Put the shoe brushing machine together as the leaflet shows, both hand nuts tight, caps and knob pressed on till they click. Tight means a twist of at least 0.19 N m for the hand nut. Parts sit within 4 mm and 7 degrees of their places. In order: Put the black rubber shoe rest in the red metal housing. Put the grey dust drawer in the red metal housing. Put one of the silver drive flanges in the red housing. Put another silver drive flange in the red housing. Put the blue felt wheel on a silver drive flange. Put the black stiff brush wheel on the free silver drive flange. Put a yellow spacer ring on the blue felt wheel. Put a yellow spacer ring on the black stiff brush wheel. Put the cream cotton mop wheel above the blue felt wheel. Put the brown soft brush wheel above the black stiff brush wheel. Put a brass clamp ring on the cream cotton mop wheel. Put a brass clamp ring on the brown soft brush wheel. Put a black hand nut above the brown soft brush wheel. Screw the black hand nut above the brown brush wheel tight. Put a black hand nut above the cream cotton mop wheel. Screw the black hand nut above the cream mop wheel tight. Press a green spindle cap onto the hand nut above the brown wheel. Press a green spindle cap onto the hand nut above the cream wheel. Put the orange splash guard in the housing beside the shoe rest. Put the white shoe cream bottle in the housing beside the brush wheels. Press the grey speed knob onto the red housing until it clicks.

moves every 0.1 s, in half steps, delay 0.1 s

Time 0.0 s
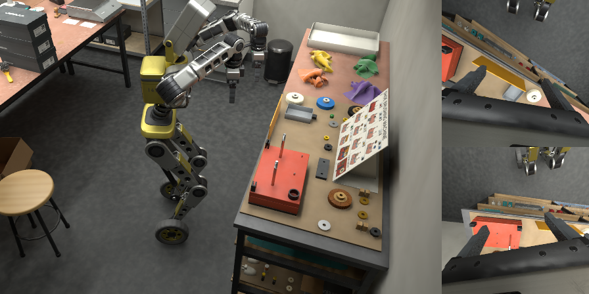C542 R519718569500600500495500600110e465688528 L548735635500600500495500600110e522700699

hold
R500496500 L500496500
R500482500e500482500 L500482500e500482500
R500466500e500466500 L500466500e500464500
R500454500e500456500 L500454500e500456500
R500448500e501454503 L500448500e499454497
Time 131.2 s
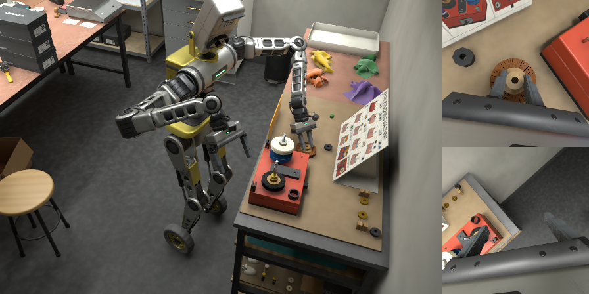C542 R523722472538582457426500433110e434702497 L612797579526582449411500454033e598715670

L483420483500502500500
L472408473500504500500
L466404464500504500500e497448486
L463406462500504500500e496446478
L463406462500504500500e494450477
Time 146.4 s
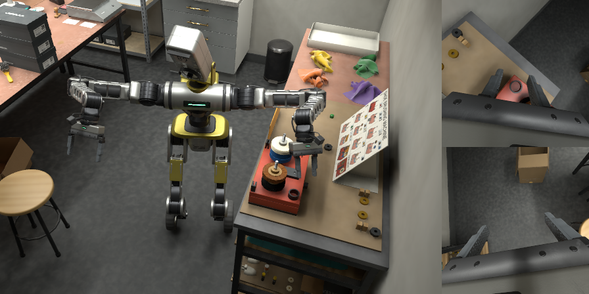C542 R381754508484582445404500528110e355735596 L595754491514583446403499474048e610733586

L611520501498474499500
L610520503499474497500
L610522503499474497500
L608522502498474499500
L610522503500474500500
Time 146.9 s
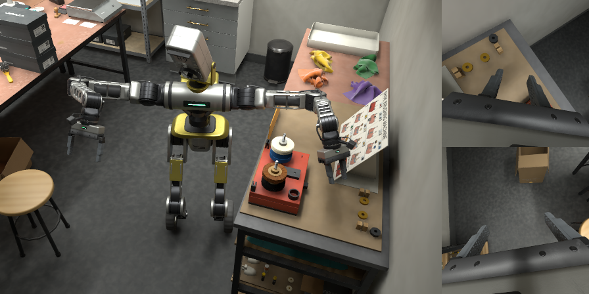C542 R381755508484582445404500528110e355735596 L623759491526582450411500454048e611737588

L608520502500474500500e495490487
L603518503498474499500e494486481
L585514503498478499500
L562512502499484497500
L534506499
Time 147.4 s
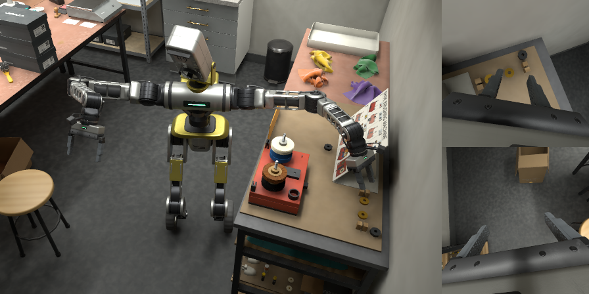C542 R381754508484582445404500528110e355735596 L651765493537582457425499434048e610735584

hold
hold
hold
L498520496500500500503
L496544495500500500506
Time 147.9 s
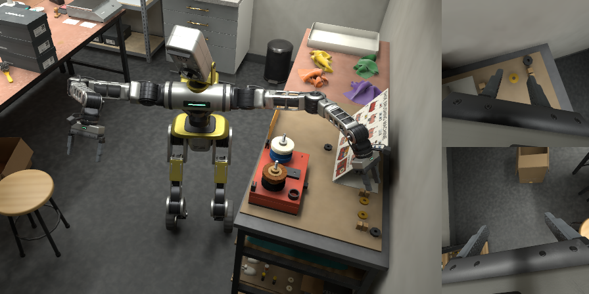C542 R381755508484582445404500528110e355735596 L655766492539582458427500432048e609735582

L496564495
L495574494499500502503
L493578493
L495576494500502500500
L496562495
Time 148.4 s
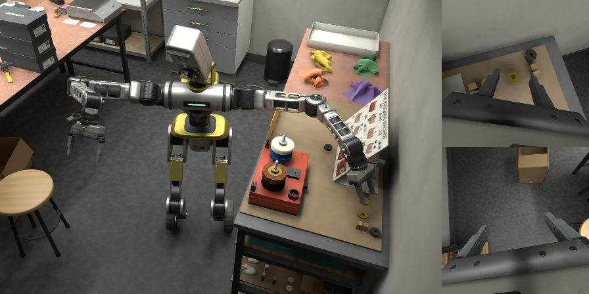C542 R381755508484582445404500528110e355735596 L654785491539582458427500432057e610740582

L496544495
L497522498
hold
hold
L500500500
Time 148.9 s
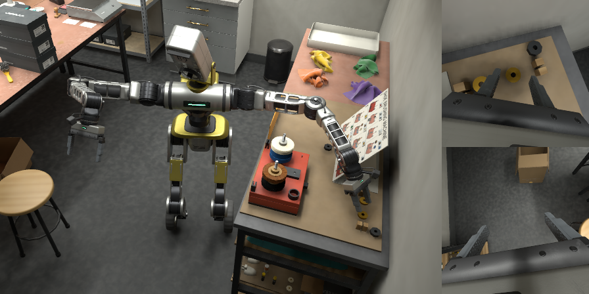C542 R381754508484582445404500528110e355735596 L653793490539582458426500433057e610741582

L501504498
L505518496
L508532491
L508536491
L507532493
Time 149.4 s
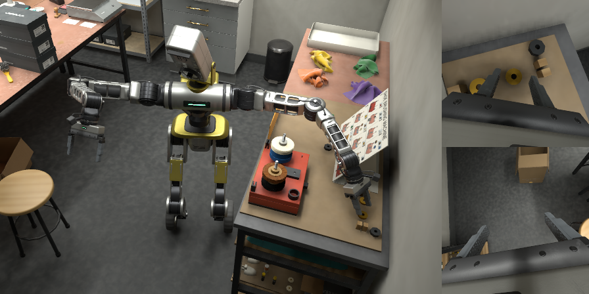C542 R381755508484582445404500528110e355735596 L655799488538582458426500433057e609742579

L509528494
L507524493
L503514495
hold
hold
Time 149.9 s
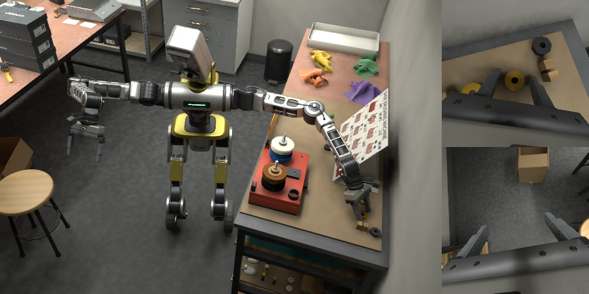C542 R381755508484582445404500528110e355735596 L656804487539582458426500433057e608743576

L500500500500500500460
L500500500500500500460
L500500500500500500463
hold
L499496502
L496472502500502500500
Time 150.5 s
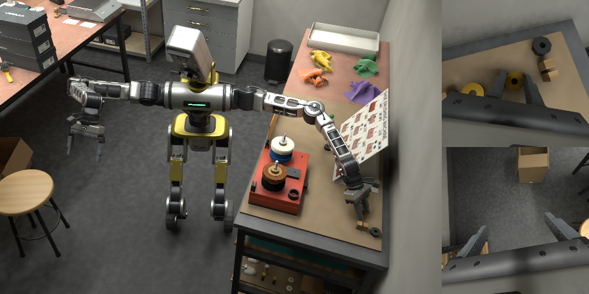C542 R381755508484582445404500528110e355735596 L656804487538582458426500433034e608743576

L491448506500506500500
L471436524500516500500
L451436539500526500500
L440440548500532500500
L436444551500536500500
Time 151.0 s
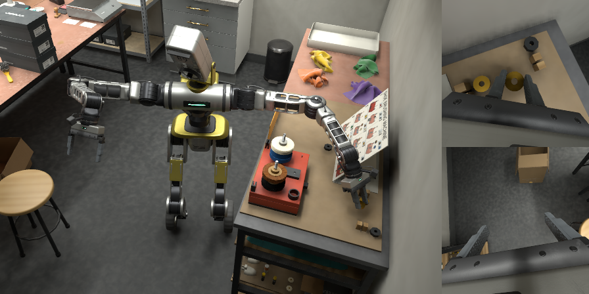C542 R381755508484582445404500528110e355735596 L650791492534582453419500441034e612743587

L435444552500536500500
L435444552502536501500
L436450551502536501500
L439456550502536501500
L443460548502538501500
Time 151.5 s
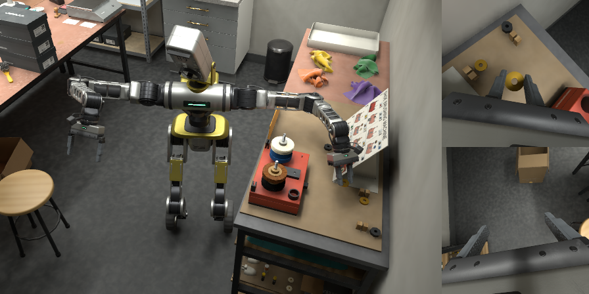C542 R381755508484582445404500528110e355735596 L631774508515582444403500474034e613753607

L447464546500538500500
L450470544500536500500
L452474545502536501500
L452476545502536501500
L451476546502536501500
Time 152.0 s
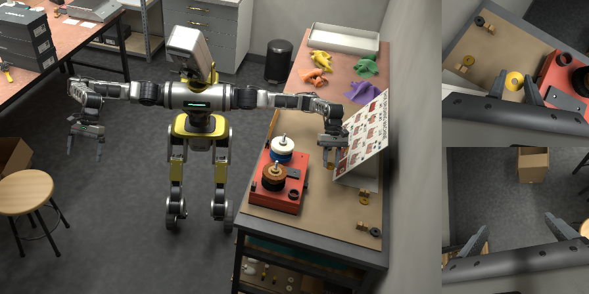C542 R381755508484582445404500528110e355735596 L619766519498582442400501504034e612758613

L449474550501538503500
L446474553501538503500
L442472555500536500500e495516507
L439470560500536500500e496514502
L436468565502536501500e497506508
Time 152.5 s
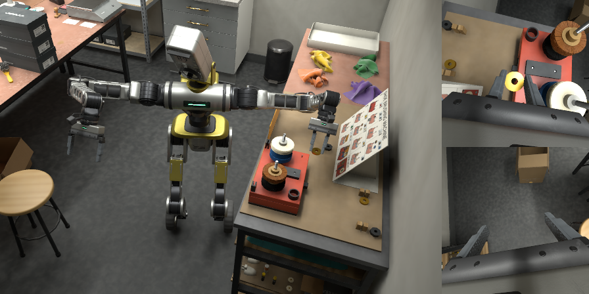C542 R381754508484582445404500528110e355735596 L603758535478582447408501540034e611763617

L435468569502536501500e497492522
L435468569502538501500e497482525
L437468566502536501500e497480529
L448474554502530501500e498482520
L463480540502522501500e499486516
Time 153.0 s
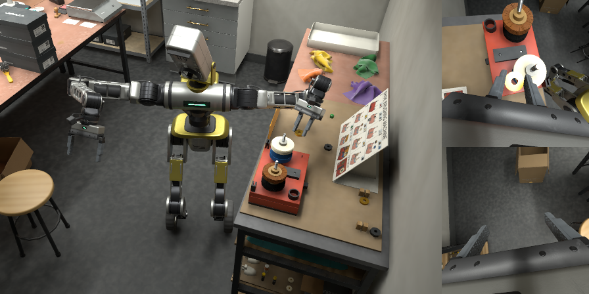C542 R381754508484582445404500528110e355735596 L586750553462582457426501567034e610759623

L480490522502512501500
L493496507
hold
hold
L481500482499500502500
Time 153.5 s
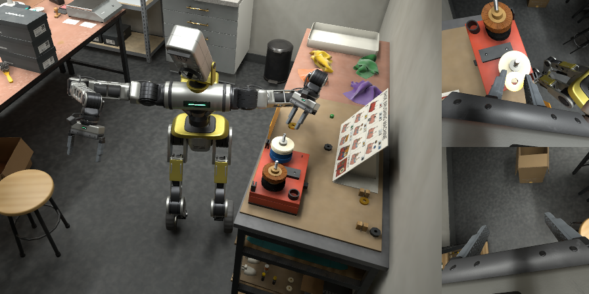C542 R381755508484582445404500528110e355735596 L583748557459582461431500573034e610758624

L464500468
L460500463
L464502468
L478506480
L493510493
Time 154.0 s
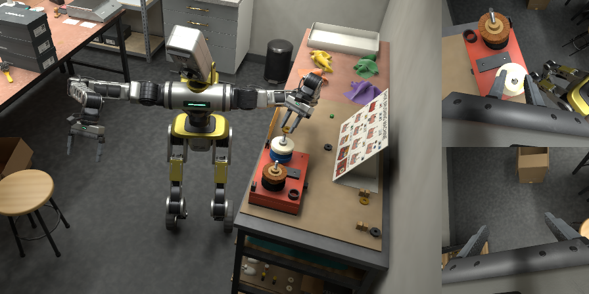C542 R381755508484582445404500528110e355735596 L575748550458582461431500573034e611755620

L500512500
L502514501
L500514500
L500512500500502500500
hold
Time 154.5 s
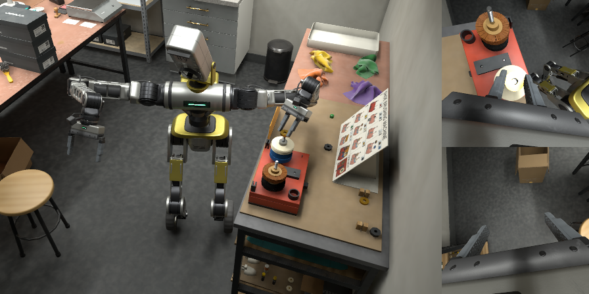C542 R381755508484582445404500528110e355735596 L574751549458582460431500573034e611756622

hold
hold
L500520500
L500540500
L500542500
